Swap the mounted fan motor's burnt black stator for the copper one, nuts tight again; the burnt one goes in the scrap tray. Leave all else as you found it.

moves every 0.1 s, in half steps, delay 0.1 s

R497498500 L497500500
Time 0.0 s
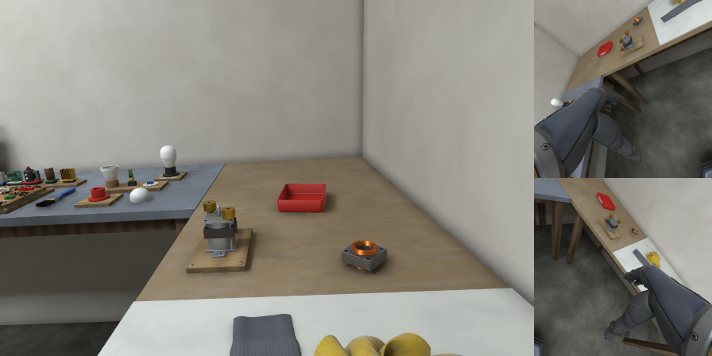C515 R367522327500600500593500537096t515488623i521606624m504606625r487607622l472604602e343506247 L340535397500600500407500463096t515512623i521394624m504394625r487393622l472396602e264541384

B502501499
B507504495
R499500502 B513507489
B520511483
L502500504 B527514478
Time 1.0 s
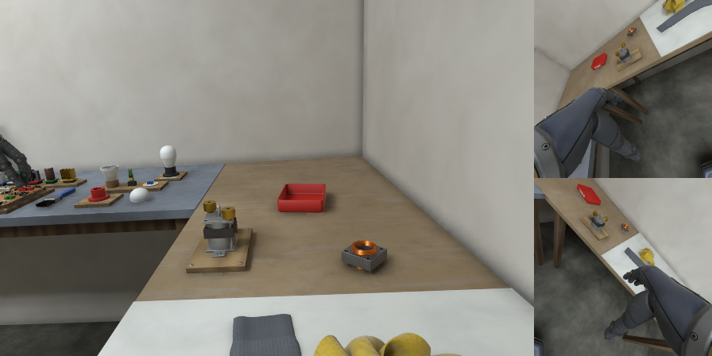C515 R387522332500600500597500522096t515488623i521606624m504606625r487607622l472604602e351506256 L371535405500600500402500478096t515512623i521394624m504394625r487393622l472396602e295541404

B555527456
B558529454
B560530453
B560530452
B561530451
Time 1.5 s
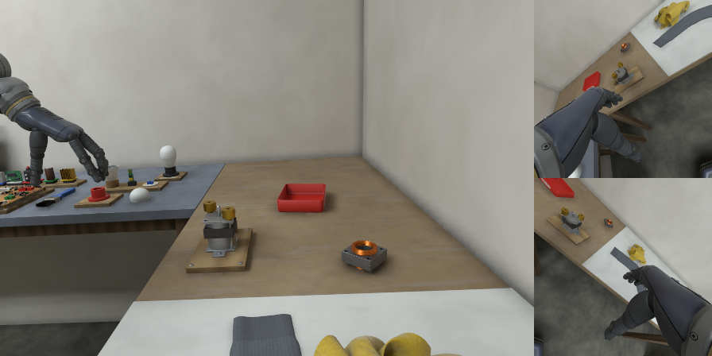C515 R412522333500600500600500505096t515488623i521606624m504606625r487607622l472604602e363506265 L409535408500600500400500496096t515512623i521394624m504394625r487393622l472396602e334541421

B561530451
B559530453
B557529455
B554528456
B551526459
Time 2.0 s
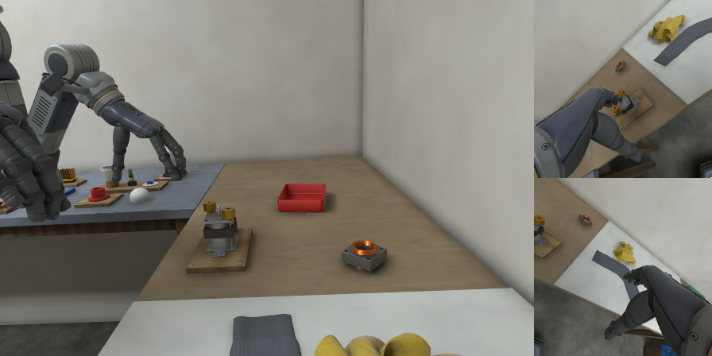C515 R437522330500600500599500486096t515488623i521606624m504606625r487607622l472604602e376506272 L448535404500600500401500514096t515512623i521394624m504394625r487393622l472396602e375541430

B547524463
B543521466
B537519470
B531517475
B525514480
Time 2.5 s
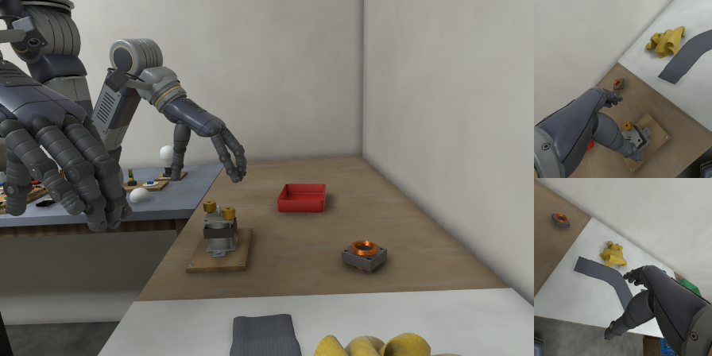C515 R453522325500600500597500474096t515488623i521606624m504606625r487607622l472604602e385506275 L473535397500600500403500526096t515512623i521394624m504394625r487393622l472396602e405541432

B519510484
B512507489
B506503495
hold
hold
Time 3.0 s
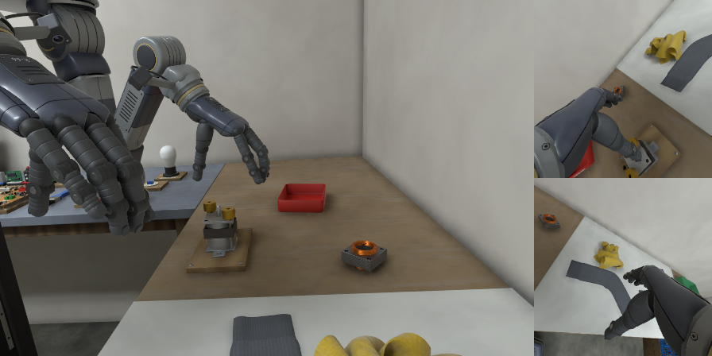C515 R457522324500600500596500471096t515488623i521606624m504606625r487607622l472604602e388506276 L480535395500600500404500529096t515512623i521394624m504394625r487393622l472396602e413541432

hold
hold
hold
hold
Ri499500500m500490500r500497501
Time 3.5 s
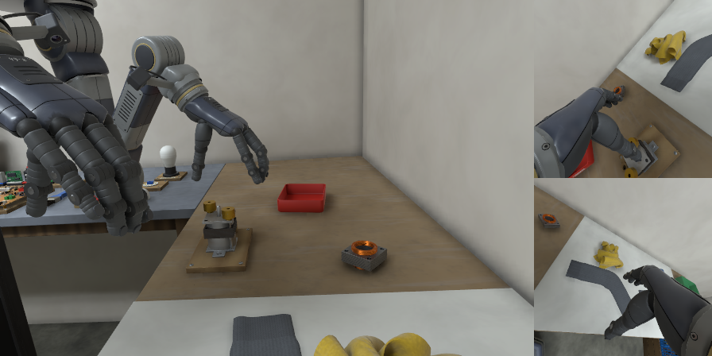C515 R457522323500600500596500471096t515488623i521606624m504606625r487607622l472604602e388506276 L480535395500600500404500529096t515512623i521394624m504394625r487393622l472396602e413541432

Ri497500500m500466493r500476499l501488505
Ri495500500m501445471r501442481l505457504
Ri495500500m502450457r502439455l507437481
Rm502472461r502461450l505449456
Rm501491479r502488466l503476457
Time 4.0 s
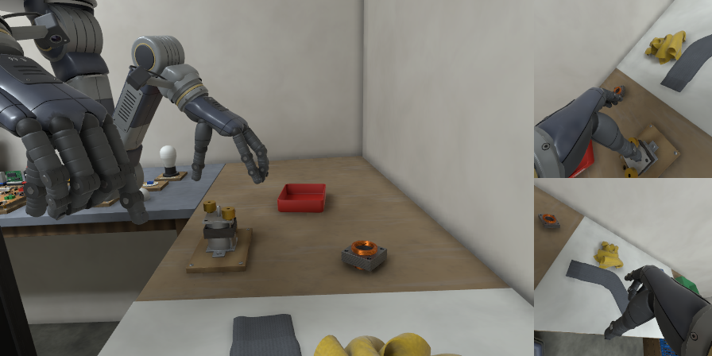C515 R457522323500600500596500471072t515488623i516605624m506545586r489541582l478541587e388506276 L480535395500600500404500529096t515512623i521394624m504394625r487393622l472396602e413541432

Rm501498492
Rm500500494l500501491
Rr500500498l500501497
Rm500500497r500501496l500501497
Li501500500r500507501l500501500
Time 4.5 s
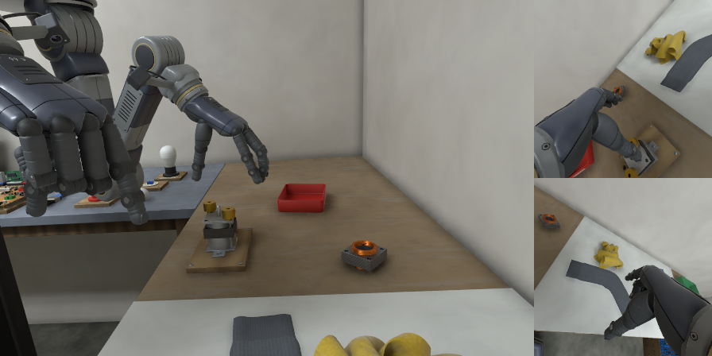C515 R457522323500600500596500471072t515488623i515605624m506544574r490540569l478539561e388506276 L480535395500600500404500529096t515512623i521394624m504394625r487393622l472396602e413541432

Rr500500498 Li502500500m501500500r500533498l502518507
Rr500500499 Lm502500500r502562474l505549500
Li502500500r502556453l507563475
Lr503532451l505545455
Ll503517458
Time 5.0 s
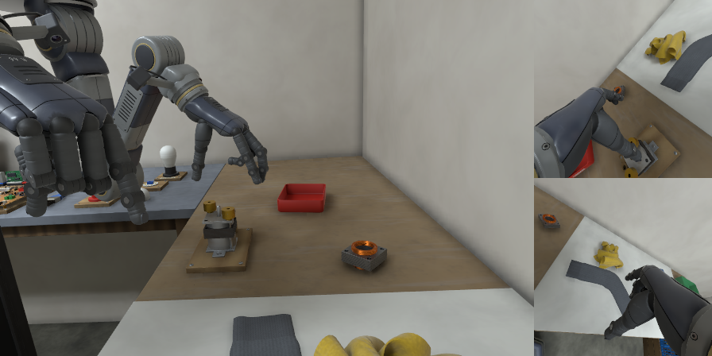C515 R457522323500600500596500471072t515488623i515605624m506544574r490540566l478539560e388506276 L480535395500600500404500529096t515512623i524395624m506394625r490459580l478461582e413541432

Lr500501490l500501479
Ll501500496
Lr500500498l501500498
hold
L501500496500506500500r500500498
L506500489502514501500r500500498l500500499
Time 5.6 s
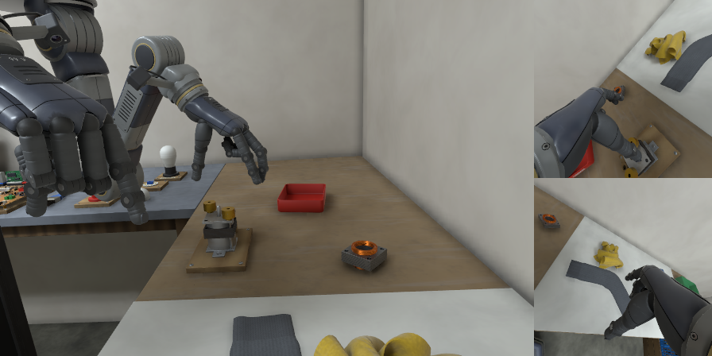C515 R457522323500600500596500471072t515488623i515605624m506544574r490540566l478539560e388506276 L480535394500600500405500531096t515512623i524395624m506394625r490460568l479461561e413541432

L511500483503522502500e528494500
L516500477505530504500e539492503
L522500476506536502500r500499499e545488505
L524500476507544503500e552484508
L529500483509550502500e559480516
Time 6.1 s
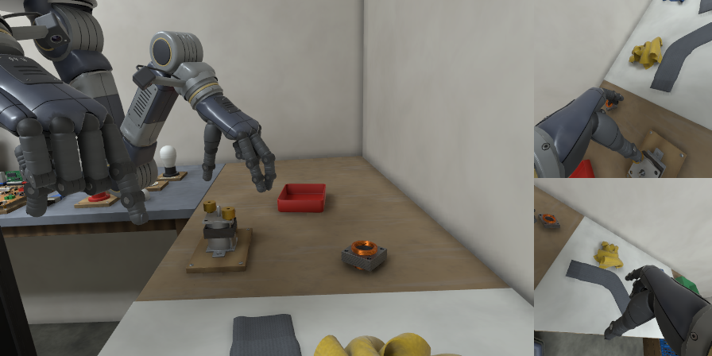C515 R457522323500600500596500471072t515488623i515605624m506544574r490540566l478539560e388506276 L485535388498600506419494559096t515512623i524395624m506394625r490460566l479461560e424538433

L535500492510554503500e564474526
L537500504510558503500e568468537
L541502522510560503500e567462551
L542504544512558504500e564456564
L543506565509554507500e558448575
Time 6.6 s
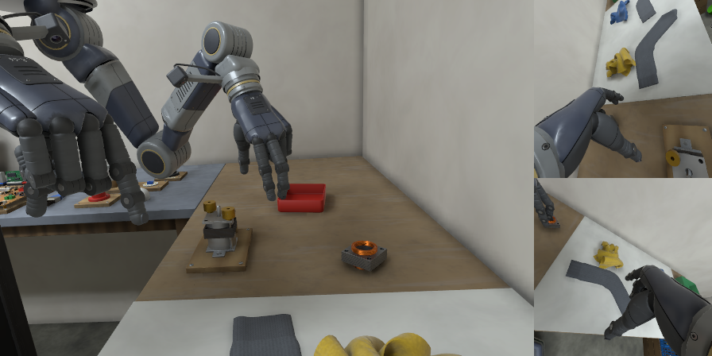C515 R457522323500600500596500471072t515488623i515605624m506544574r490540566l478539560e388506276 L497536392501598519462483591096t515512623i524395624m506394625r490460566l479461560e442529444

L541506584507552511500e549442586
L537506604503546512500e538436594
L532504623500538513500e523432600
L525500638494530513500e510428603
L516494646492524514500e497426600
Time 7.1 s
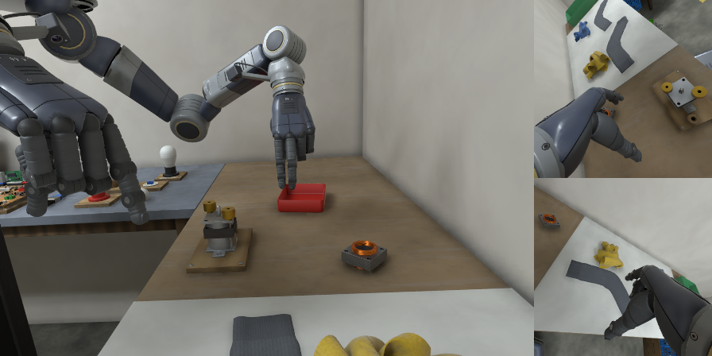C515 R457522323500600500596500471072t515488623i515605624m506544574r490540566l478539560e388506276 L507538422498598521503479598096t515512623i524395624m506394625r490460566l479461560e451511471

L507488651488516511500e483426594
L501484652485506506500e471428587
L494480649485500503500e466432575
L486476640486496499500e460436566
L481474626487494494500e458442556
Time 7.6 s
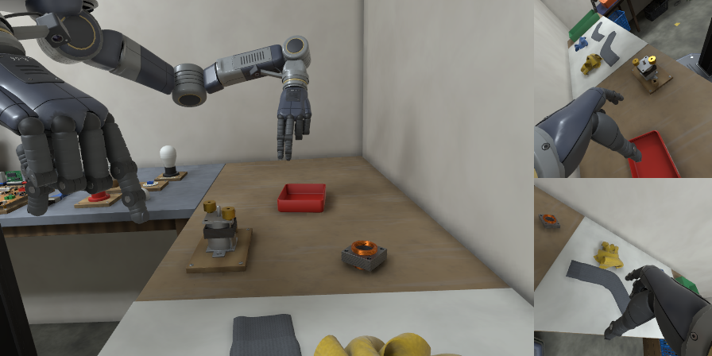C515 R457522324500600500596500471072t515488623i515605624m506544574r490540566l478539560e388506276 L507533463494599508510492599096t515512623i524395624m506394625r490460566l479461560e443492494

L481474610489492494500e463448542
L480476592492492494500e469458532
L481478572495494493500e474468523
L486484550497494495500e480478515
L492490527498496496500e491488508
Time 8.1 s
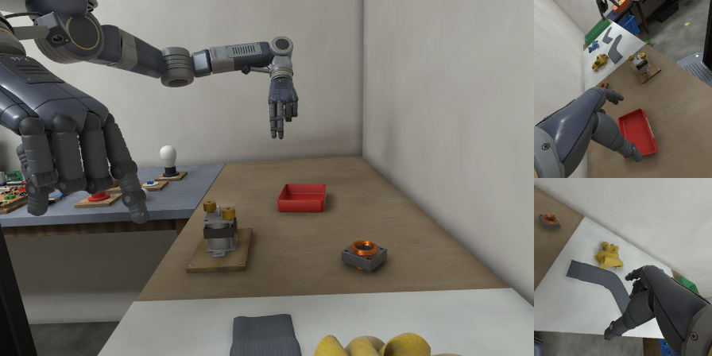C515 R457522324500600500596500471072t515488623i515605624m506544574r490540566l478539560e388505276 L503528487499600500503500600096t515512623i524395624m506394625r490460566l479461560e434481503

hold
hold
hold
L497498498
hold
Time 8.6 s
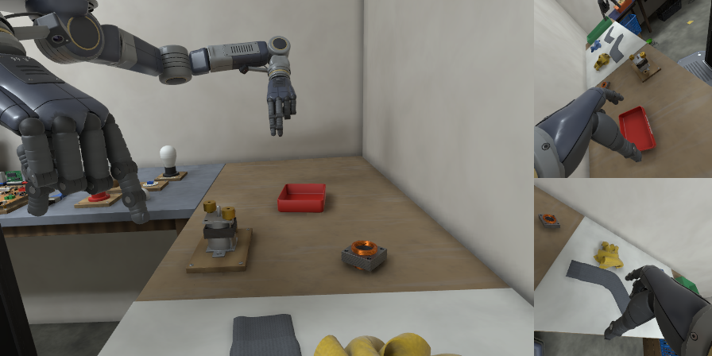C515 R457522324500600500596500471072t515488623i515605624m506544574r490540566l478539560e388506276 L503527488500600500502500600096t515512623i524395624m506394625r490460566l479461560e433481504

R498500503t500505502i500490502
R501506524500502500500t500512502i500483502
R510514549500504500500t500511501i500484501
R517520572500506500500t500512500i500489500
R518524589500506500500t500509500i500489500e585502550
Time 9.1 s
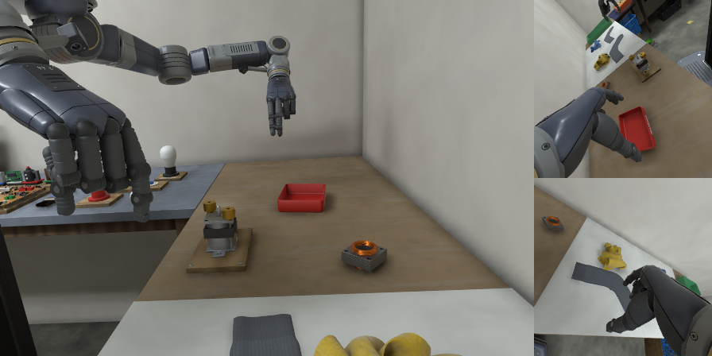C515 R460525334500600500595500468050t515500625i515588625m506544574r490540566l478539560e398507281 L503527488500600500502500600096t515512623i524395624m506394625r490460566l479461560e433481504

R519526597500506500500t500511500i500488500e588500560
R519524597501508498500t500512500i500489500e582502571
R517526598501508498500t500510500i500495500e574504580
R517526598500506500500t500510500i500496500e566504584
R519526597500506500500t500499500e558500587
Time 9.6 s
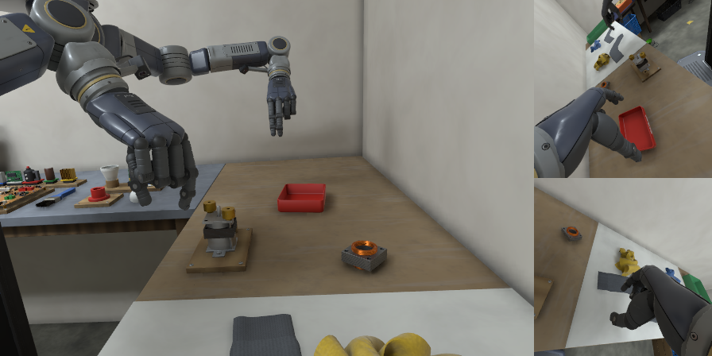C515 R466532361499600500592501462028t515516625i515575626m506544574r490540566l478539560e420507300 L503527488500600500502500600096t515512623i524395624m506394625r490460566l479461560e433481504

R519524597500508497500t501512498i502483497m500500498r500500498l501500499e550498591
R519524597501508498500t500503500i500499500m500500501r499500500l501500500e542498592
R519526597501506498500t501512498i501490498m500500499r500500499e535494594
R519526597501506498500t499499500i498508501m500500501r500500501l500500501e529490595
R518524596501506498500e522490594
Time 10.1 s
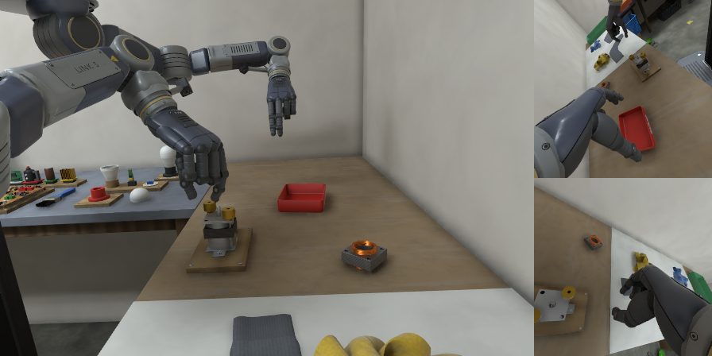C515 R473540389500600500589500455014t516525623i516565624m506544573r490540566l479539559e432506326 L503527488500600500502500600096t515512623i524395624m506394625r490460566l479461560e433481504

R517522588501506498500t499496501i499507501e513490590
R514522572501506498500e506490576
R506522543
R503520518
R500512503
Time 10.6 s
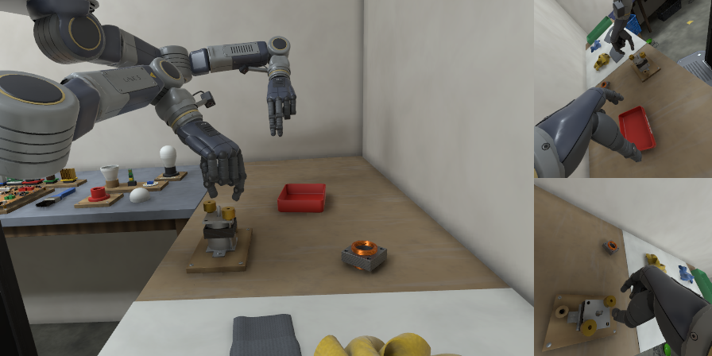C515 R477546405500600500587500451021t515521624i515572625m506544574r490540566l479539560e434504343 L503527488500600500502500600096t515512623i524395624m506394625r490460566l479461560e433481504

R498506499
hold
hold
hold
hold
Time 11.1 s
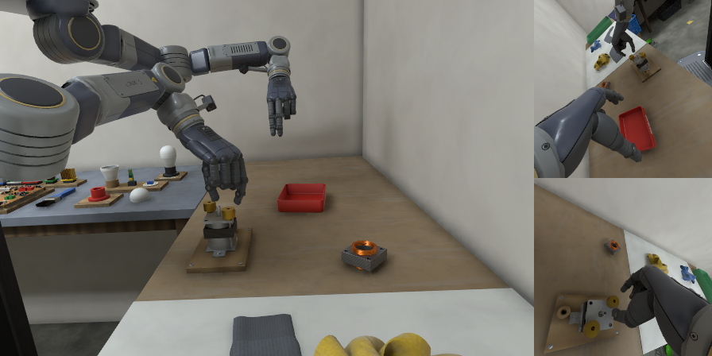C515 R477547406500600500588500452021t515521624i515572625m506544574r490540566l479539560e433505343 L503527488500600500502500600096t515512623i524395624m506394625r490460566l479461560e433481504

R495498496
R494496495
hold
hold
hold
R497514500t500501500i500499500
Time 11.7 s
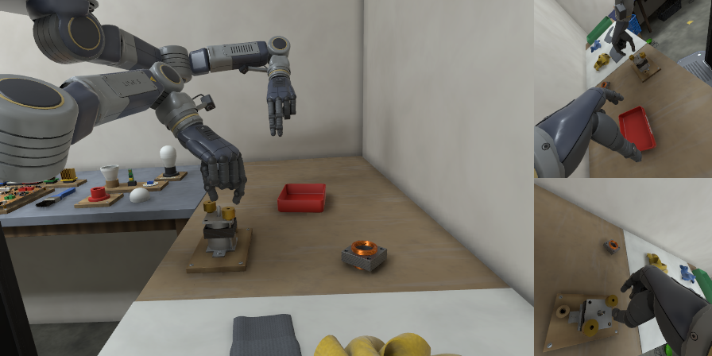C515 R476547405500600500588500452021t515521624i515572625m506544574r490540566l479539560e433505342 L503527488500600500502500600096t515512623i524395624m506394625r490460566l479461560e433481504

R496530502
R497532500
R498526499
R497516498
hold
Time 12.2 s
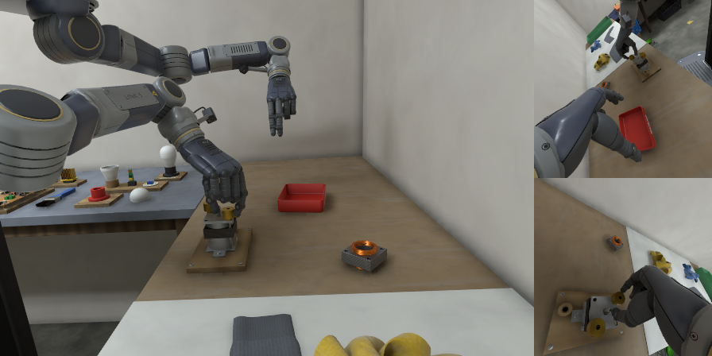C515 R476554405500600500588500452020t515522624i515571625m506544574r490540566l479539560e431508343 L503527488500600500502500600096t515512623i524395624m506394625r490460566l479461560e433481504

R498498499
Rt500504500i500496500
Rt500505500i500495500
Rt500505500i500495500
Rt500505500i500495500
Rt500504500i500495500
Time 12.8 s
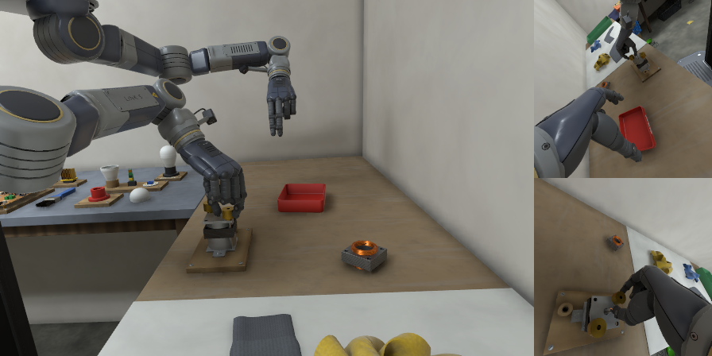C515 R476554405500600500588500452013t515527624i515567626m506544574r490540566l479539560e431508343 L503527488500600500502500600096t515512623i524395624m506394625r490460566l479461560e433481504

Rt500504500i500499500
Rt500504500
Rt500507498i501491498m500500499r500500499l500500499
Rt501514496i502482495m500500497r500500497l500500497
Rt502520493i504476492l501500497
Rm500500497r500500497
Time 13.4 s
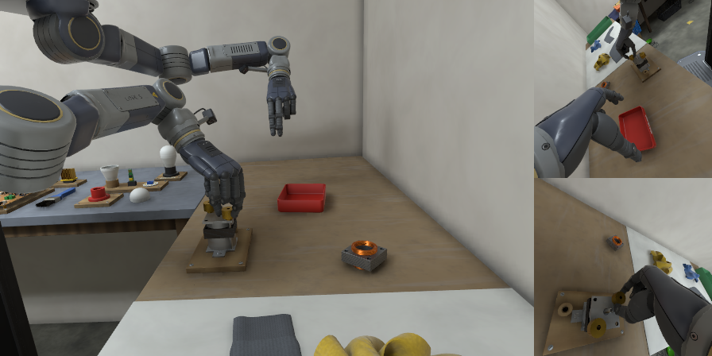C515 R476554405500600500588500452008t515531624i515564626m506544572r490540564l479539557e431508343 L503527488500600500502500600096t515512623i524395624m506394625r490460566l479461560e433481504

Rt503521493i504477492m500500497r500500497l501501497
Rm500500497
Rm500500497r500500497
Rm500500497r500500497l500500498
hold
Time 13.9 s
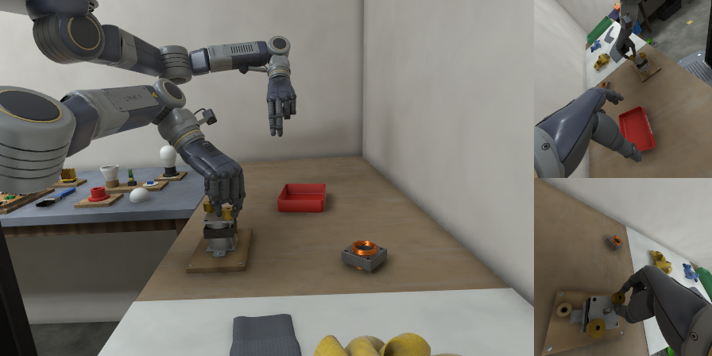C515 R476554405500600500587500451007t515531624i517564626m507544567r490540560l479540554e431508343 L503527488500600500502500600096t515512623i524395624m506394625r490460566l479461560e433481504

R496498502500496500500m500500497r500501497l500500498
R496498502500486500500
R499500502502450501500e504498450
R498500503502410501500t504520493m500501498r499501499l500501499
R496498502502392501500e494494398
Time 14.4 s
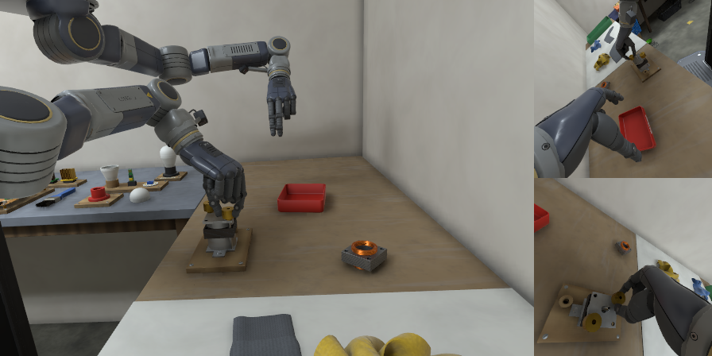C515 R477554405500600499599500486007t514531624i517564626m507544564r490541557l479540552e432508332 L503527488500600500502500600096t515512623i524395624m506394625r490460566l479461560e433481504

R493500502502390501500
R492500504502396501500r500501499l500501499e494478421
R491500505502404501500e502468440
R489500504502412501500e504468460
R488500503502420501500e506472477
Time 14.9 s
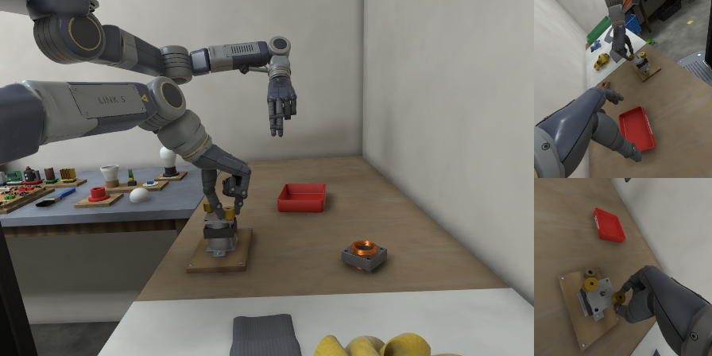C515 R477554405500600499570501571007t515532624i516565626m507545563r490542556l478542551e431501313 L504528488500600500502500600096t515512623i524395624m506394625r490460566l479461560e433481504

R488500503502424501500e512470492
R489500501500424503500e512480507
R487500500500424503500e511496524
R487500500500422503500e512504540
R486500499500414503500e517500559
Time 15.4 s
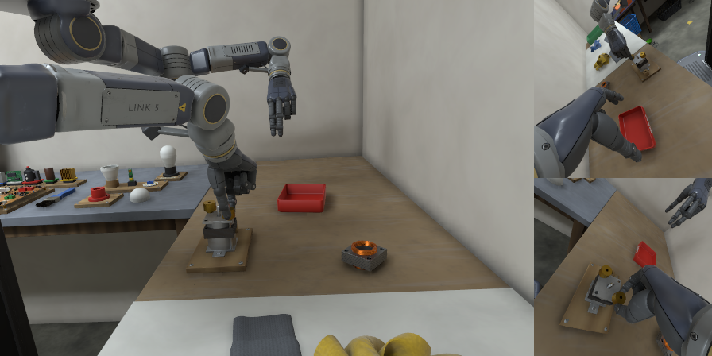C515 R478554406501600499507500600007t514532624i516565626m507545563r490542556l478542551e434497316 L503528489500600500502500600096t515512623i524395624m506394625r490460566l479461560e433481504

R487500497499406502500e523488583
R486500499500422503500t507519493r500501500e520482577
R485500496500460503500e511490544
hold
hold
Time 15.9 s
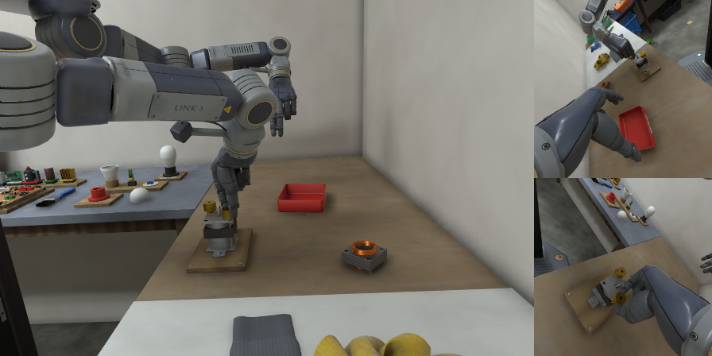C515 R478554406501600501457500590008t514531624i516564626m507545563r490543556l478542551e438495329 L504528489500600500502500600096t515512623i524395624m506394625r490460566l479461560e432481504

hold
R487498494t504511497i501488496
Rt501500500i500499500
R487496494t500499500i500501500
Rt501498500i501502500
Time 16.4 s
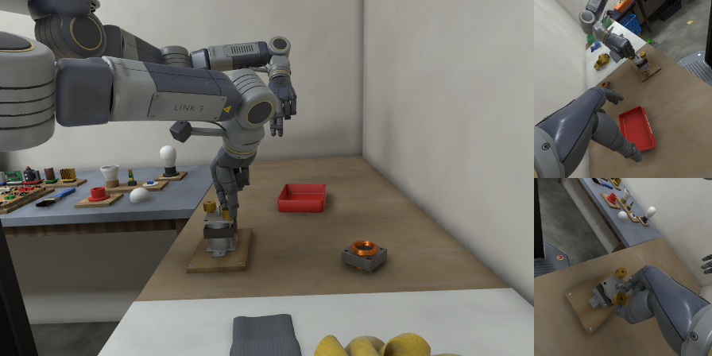C515 R477554406500600500456500590011t513529624i516566626m507545563r490543556l478542551e438495329 L503527488500600500502500600096t515512623i524395624m506394625r490460566l479461560e433481504

R494496498t500497500i500503500
R498496499t501492500i500508500m500499503r500499502l500499501
R500496500t501491500i500509499m500500506r500500504l501497503
R497492500i499507499m500500506r500499503l500499504
R496472499i499506499m500500506r500498506l500499503
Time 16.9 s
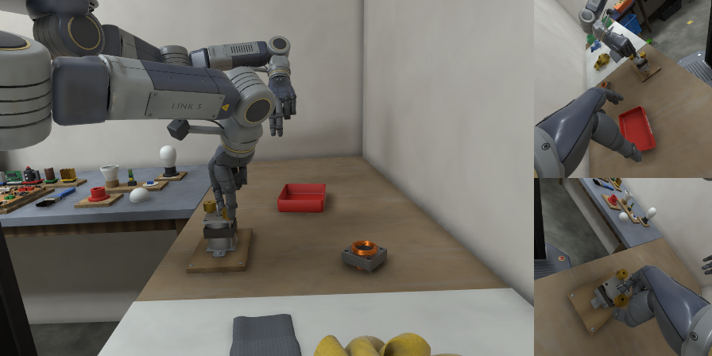C515 R476553405500600500456500590022t514520624i516572625m507544568r490542559l478540553e438494329 L503528488500600500502500600096t515512623i524395624m506394625r490460566l479461560e433481504

R496456499500502500500i499505500m500499505r500498505l500501504
R496468499500514500500i500501500m500499504l501499505
R497488498500526500500m500500503r500500502
R500498497500534500500i500498500r500500502
R498498499500538500500e493500467
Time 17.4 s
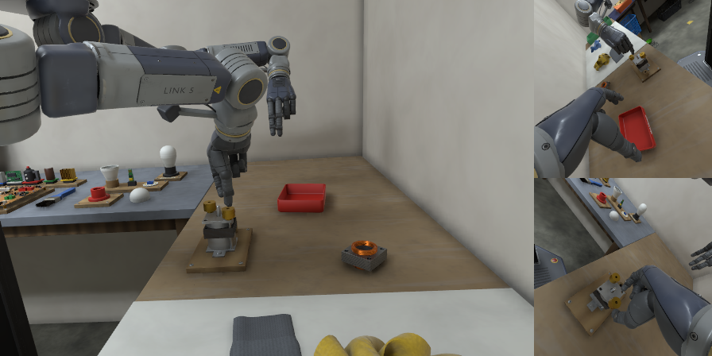C515 R476547406500600500472500596025t514519624i515575625m507544574r490540565l479539559e437494323 L503527488500600500502500600096t515512623i524395624m506394625r490460566l479461560e433481504

R497498498500538500500
R497496498501536498500
R497496500501536498500
R497498500500536500500
R497498498500536500500
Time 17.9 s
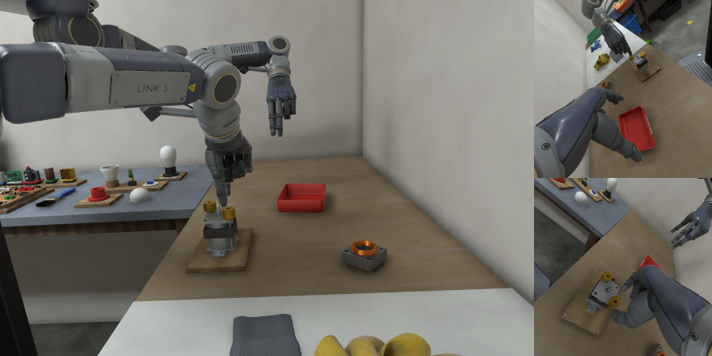C515 R476546406500600500508500600025t515519624i515574625m507544574r490540566l479539559e435494315 L503527488500600500502500600096t515512623i524395624m506394625r490460566l479461560e433481504

R497498498500538500500e498490483
R497496500500538500500
R498496499500538500500
R498496499500536500500
R498498499501536498500
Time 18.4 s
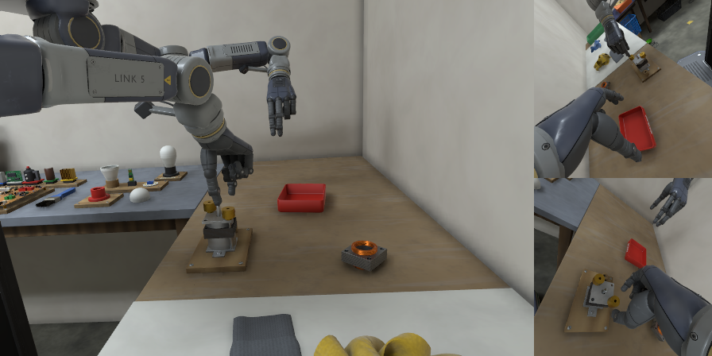C515 R476546405500600500542500591025t515519624i515574625m507544574r490540566l479539559e434491310 L503527488500600500502500600096t515512623i524395624m506394625r490460566l479461560e433481504

R497498498501538498500e503492500
R496498499500538500500
R497496500500538500500
R496498499500538500500
R497498498500536500500
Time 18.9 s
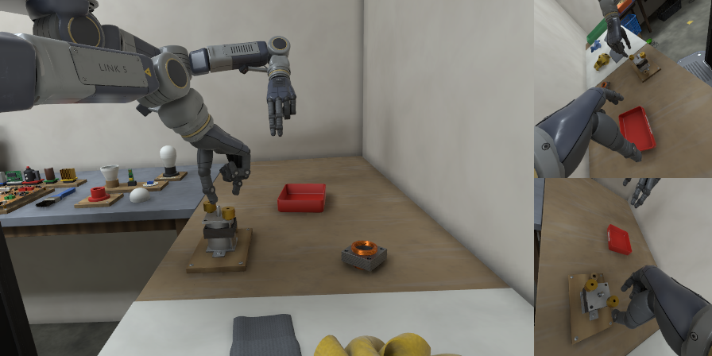C515 R476545405500600500571500570025t515519624i515574625m507544574r490540566l479539559e435491311 L503527488500600500502500600096t515512623i524395624m506394625r490460566l479461560e433481504

R497498500500536500500
R497498500500538500500e507502521
R497496500500538500500
R498496499500536500500
R497498498500536500500
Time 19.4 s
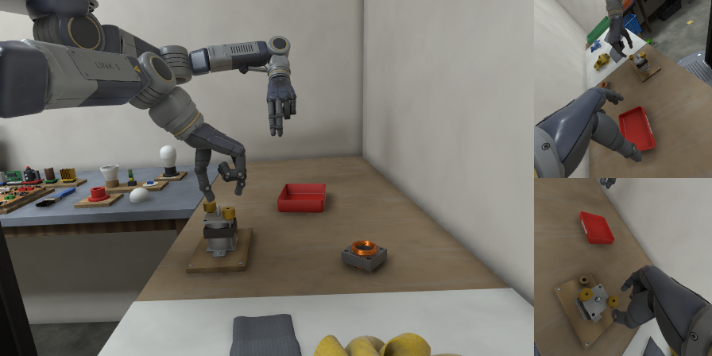C515 R476545406500600500591500541025t515519624i515574625m507544574r490540566l479539559e436493317 L503527488500600500502500600096t515512623i524395624m506394625r490460566l479461560e433481504

R496500499500538500500
R497498500500538500500e507504533
R498498499500536500500
R498498499500536500500
R497498498500536500500
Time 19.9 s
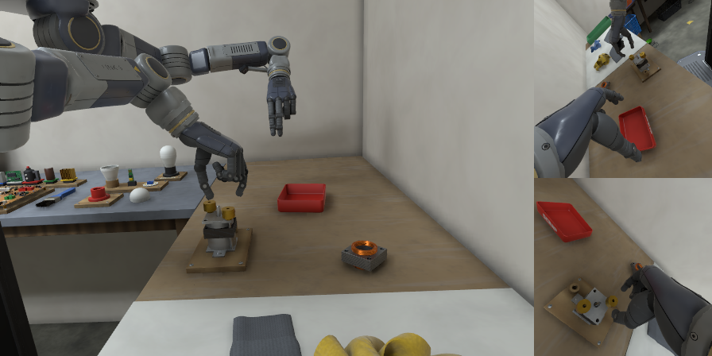C515 R476545406500600500600500506025t515519624i515574625m507544574r490540566l479539559e437495325 L503527488500600500502500600096t515512623i524395624m506394625r490460566l479461560e433481504

R496498499498536499500e506498538
R497498500498538499500
R498498499500538500500
R497500498500536500500
R497500498500534500500
